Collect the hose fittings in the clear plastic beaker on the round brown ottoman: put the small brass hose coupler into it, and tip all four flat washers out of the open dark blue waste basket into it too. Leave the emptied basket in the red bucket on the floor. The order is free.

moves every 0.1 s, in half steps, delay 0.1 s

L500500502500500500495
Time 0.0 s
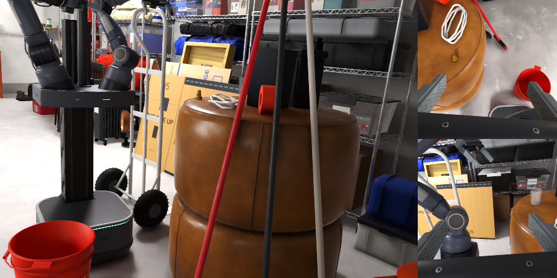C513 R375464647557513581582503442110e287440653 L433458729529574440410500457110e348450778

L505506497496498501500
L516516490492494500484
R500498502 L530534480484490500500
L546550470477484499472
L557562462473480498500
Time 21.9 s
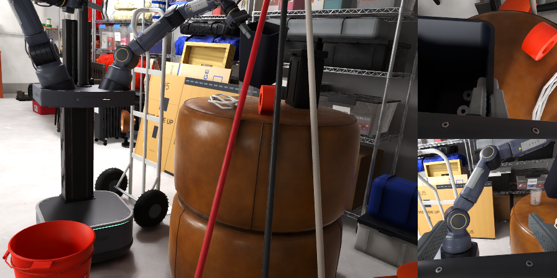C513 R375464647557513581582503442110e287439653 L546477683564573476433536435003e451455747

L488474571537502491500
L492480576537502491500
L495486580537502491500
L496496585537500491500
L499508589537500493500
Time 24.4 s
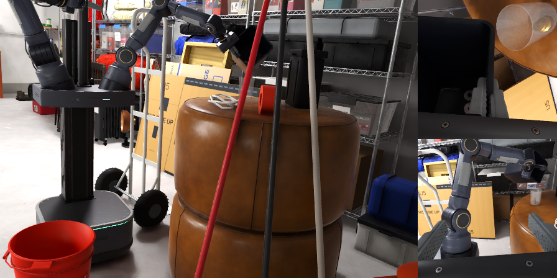C513 R375464647557513581582503442110e287439653 L540502753563566541431572492003e434444761

L495500512508500498500
L494510524512500499500
L492520537516500500500
L491526541516500500500
L492520535518498500500
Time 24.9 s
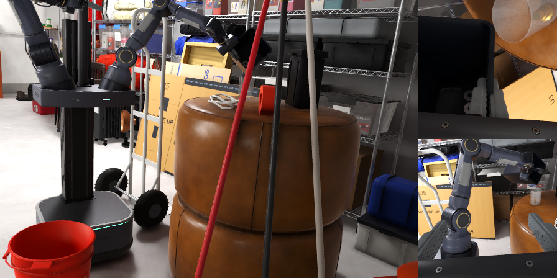C513 R375464647557513581582503442110e287439653 L540507759562564545430571497003e434444761

L492512518518498500500
L494504501520500497500
L494500493517500496500
L496498491516500496500
L496496493514500497500
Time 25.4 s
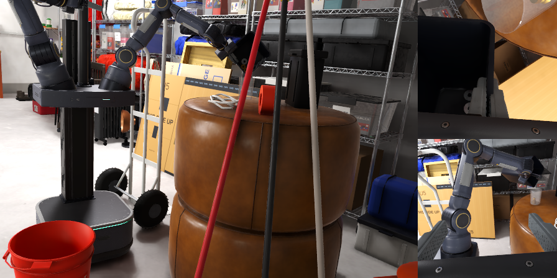C513 R375464647557513581582503442110e287439653 L539510760562557554430571505003e437446760

L496496493514502497500
L497496495514502497500
L497496495514500497500
L497498495514500497500
L497498495514500497500
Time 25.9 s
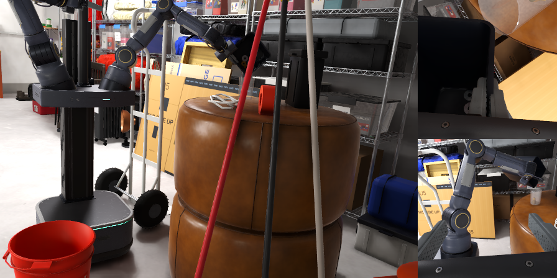C513 R375464647557513581582503442110e287439653 L539510758562552558430570512003e440447759

L497496495512500497500
L497496495512500497500
L497496495514500497500
L497496495514500497500
L497494495513500495500
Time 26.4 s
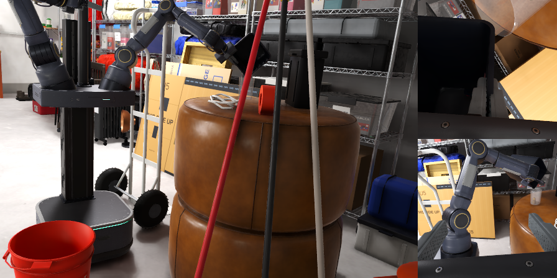C513 R375464647557513581582503442110e287439653 L539511757563547562430569518003e442449758

L495494497514500497500
L497496495514500497500
L497496495512500497500
L497494495511500495500
L495496495512500497500
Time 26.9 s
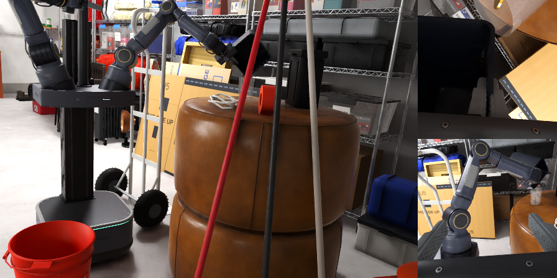C513 R375464647557513581582503442110e287439653 L539511755563541566431568524003e444450756

L497496495512500497500
L497496495512500497500
L497496495512500497500
L497496495512500497500
L497496495512500497500
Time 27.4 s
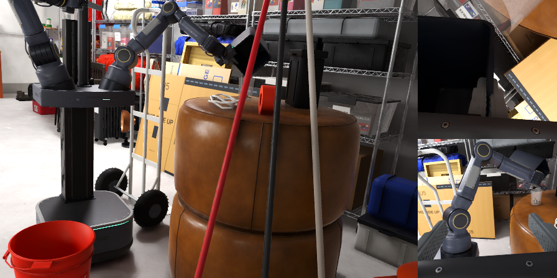C513 R375464647557513581582503442110e287439653 L538511754563535569431566529003e447452754

L497496495512500497500
L497496495514500497500
L497498495512500497500
L497498495512500497500
L495498495512500497500
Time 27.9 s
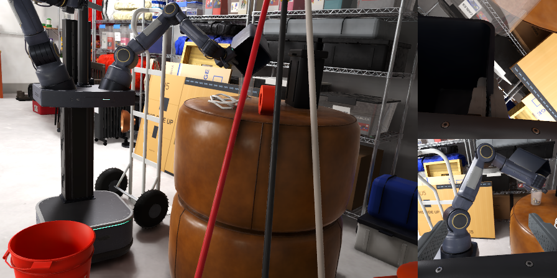C513 R375464647557513581582503442110e287439653 L538511752563528572432564535003e449454752

L495498495514500497500
L497498495514500497500
L497498495514500499500
L496500493516500498500
L496500493516500498500
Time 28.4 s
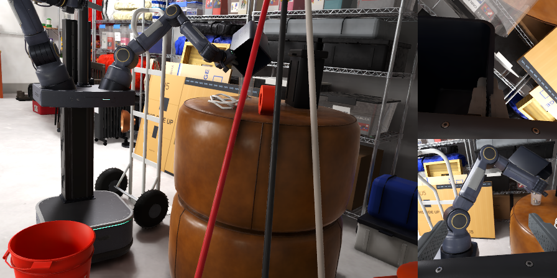C513 R375464647557513581582503442110e287439653 L538512750564519575432561542003e452456749

L498500492516500498500
L497500495518500498500
L497500495517500496500
L496500493514500497500
L497500495510500498500
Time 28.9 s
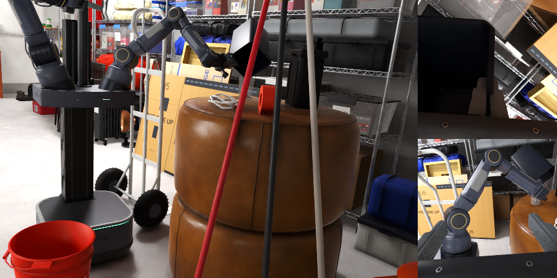C513 R375464647557513581582503442110e287439653 L538513748564509576433555550003e455459746

hold
hold
hold
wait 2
L497494503
hold
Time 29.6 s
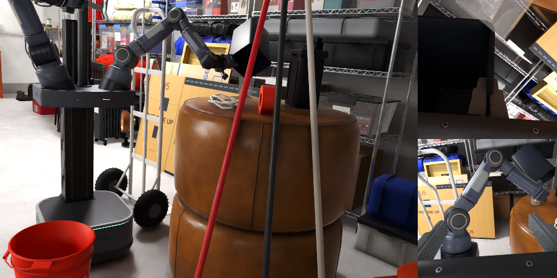C513 R375464647557513581582503442110e287439653 L538513748564508576433554551003e456460746

L497494503
hold
hold
L499476502
L494456499502498500500
L476436487500498502500
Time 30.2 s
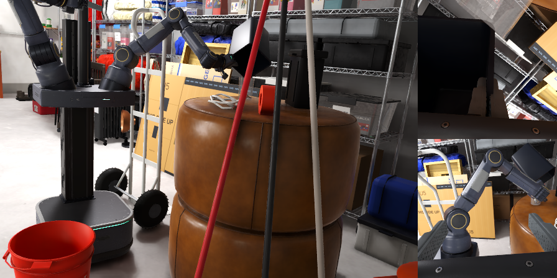C513 R376464647557513581582503442110e287439653 L538511748564508576433554551003e454458746

L452432472498498507500
L427442454488498511500
L411460446481496515500
L402472437475496516500e457466510
L401474438475496516500
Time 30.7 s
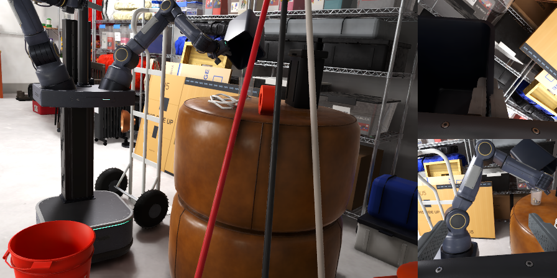C513 R375464647557513581582503442110e287439653 L523498738560525576425551542003e442447748

L403476439475496516500
L400476436475498516500
L400480436476498518500
L402480435476498518500
L402482435476498518500
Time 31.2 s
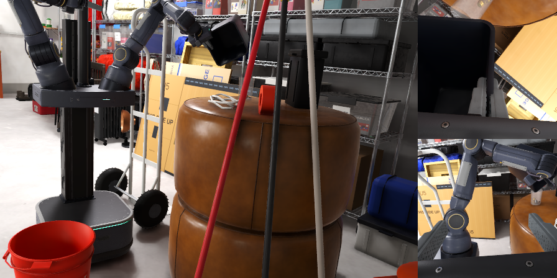C513 R375464647557513581582503442110e287439653 L497493721551554567415546527003e433441749

L402482435478500518500
L399484432476502518500
L402486433478502518500
L399488432476502520500
L399490432478502520500e505502488
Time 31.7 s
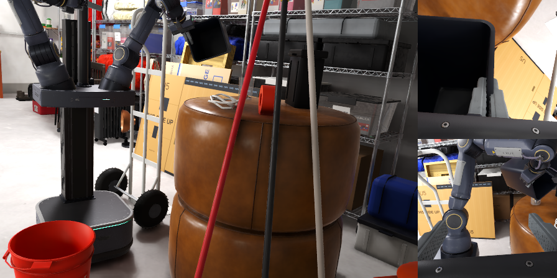C513 R375464647557513581582503442110e287439653 L472490703538577551408534517003e429439749

L399492430478502520500e511504485
L399496430478504522500e514506480
L396498428479504524500
L396502428481504523500
L399506430481506525500
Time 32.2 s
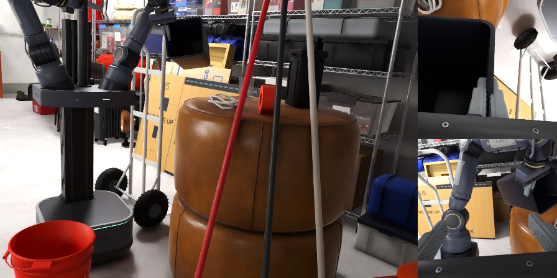C513 R375464647557513581582503442110e287439653 L446489685520593531402517514003e431440744

L398512428481508525500
L401520429484508527500
L401528429486506526500
L406540434486508528500
L408552436486508528500
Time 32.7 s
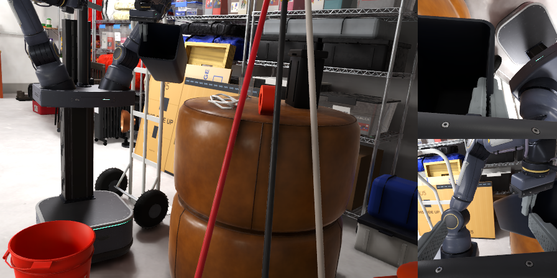C513 R375464647557513581582503442110e287439653 L421494666497599513402494518003e435443735

L416564440488510528500
L423574447492510525500
L433586452494510524500e542546445
L443592460495508522500e556562441
L451598467497510521500
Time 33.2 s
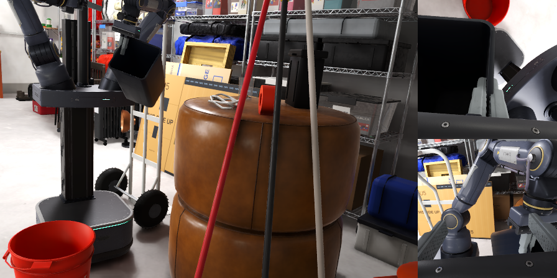C513 R375464647557513581582503442110e287439653 L401513651473596503408473529003e445453722

L456600472498510519500
L457606475498510517500
L458606479497510515500
L458606481497510515500
L460604481499508513500
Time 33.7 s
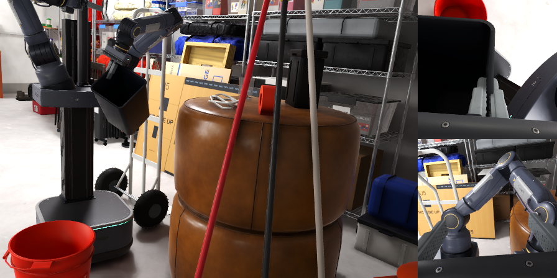C513 R375464647557513581582503442110e287439654 L390540644457590502418460540003e454470708

L459604483497508511500
L455604484494508510500
L455600482494508510500
L452600481492508508500
L450598481489508507500
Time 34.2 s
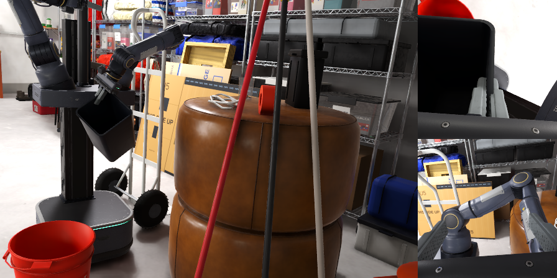C513 R375464647557513581582503442110e287439654 L379567639447585500426454549003e455490694

L448596482487508505500
L445594478484506504500
L445592476483506504500
L441594475481506505500
L441594475478506503500
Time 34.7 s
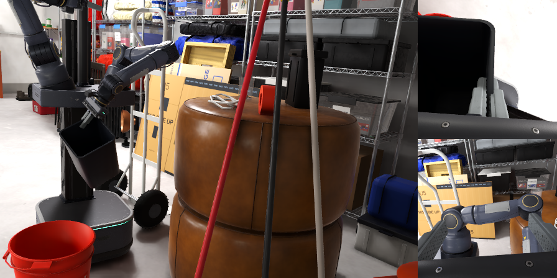C513 R375464647557513581582503442110e287439654 L365593632442581491432458560003e449509682

L438590474476508502500e453572460
L438586472476508502500e445568460
L435586470473508500500e437564460
L433586471471506499500e429560462
L433576471470506497500e418544460
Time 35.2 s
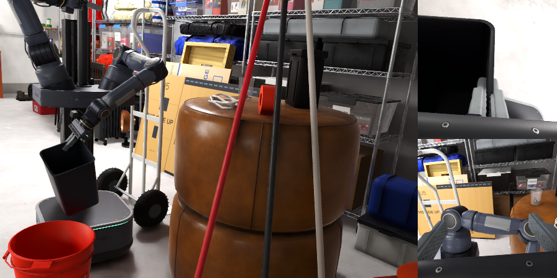C513 R375464647557513581582503442110e287440654 L348617625439576477438472573003e435528672

L438568474470506497500e403526456
L452552479476504495500e410504458
L467532483483504496500e425490469
L487516487
hold
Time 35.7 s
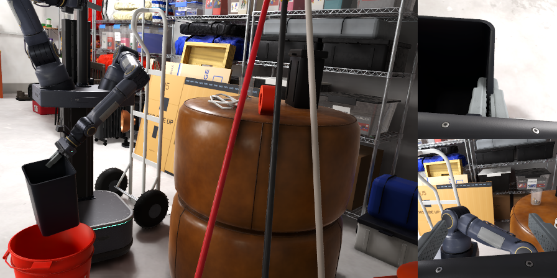C513 R375464647557513581582503442110e287439654 L335632619439571465442489580003e416532664

L504496499498498499500
L502496500
L500496500496500499500
hold
hold
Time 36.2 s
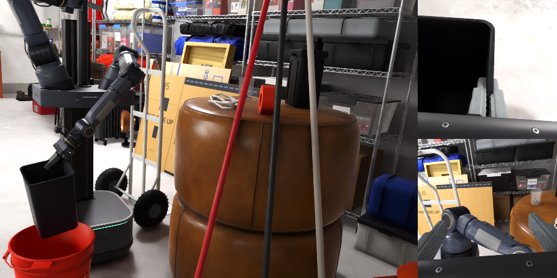C513 R375464647557513581582503442110e287439654 L335632619439571464441490580003e414529663

hold
L502498501496500501500
R501500504
R501506504e501508498 L500504502e509514504
R501512504e501516498 L500510500e507520504
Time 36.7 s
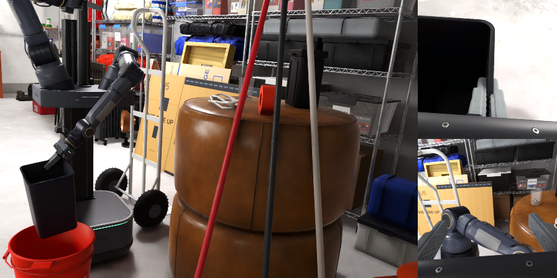C513 R375464647557513581582503442110e287440654 L335632619439570463441491580003e415531663

R501520504e501524498 L502520501e502524501
R501526504e500530498 L502524500e500526498
R501534504e500536498 L500532502e498532499
R501540504e501542498 L500538500e498538499
R501546504e501544498 L502544500e498544500
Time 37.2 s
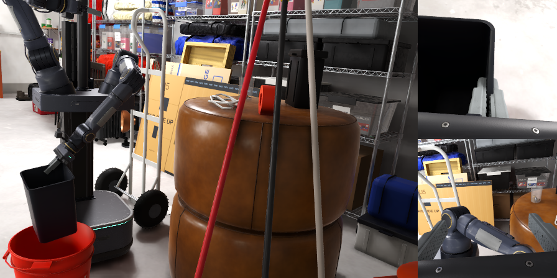C513 R375472647557513581582503442110e287448653 L335639619439570463441490580003e416540664

R501554504e501546496 L502550500e500554502
R501550504e501546496 L502548501e500550502
R499548502e501546496 L500546502e498546500
R499540504e500542498 L500538500e498538499
R501538504e500542498 L500536500e495534497
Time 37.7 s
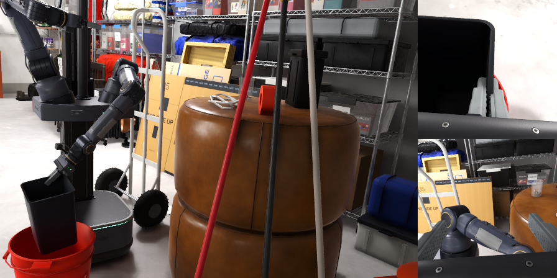C513 R375485647557513581582503442110e287459653 L335652619439570463441491580003e416553665

R501538504e501542498 L502538501e497534497
R500542502e501544498 L502540501e498538499
R501542504e501544498 L502538501e498538499
R501542504e501544498 L502540500e498540499
R501540504e501544498 L502540500e498538499
